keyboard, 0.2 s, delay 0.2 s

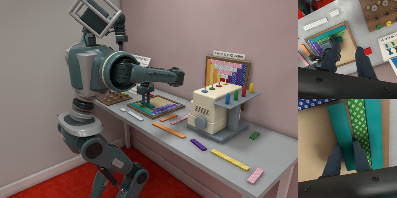R -34 569 1389, 1 100 -1, -79 0 -62, 23. L -178 253 1430, 0 100 0, -4 0 100, 32. Base. Camera 610, -1 36 93, 100 3 0

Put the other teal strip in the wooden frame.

R> d1 f1 s6 x23
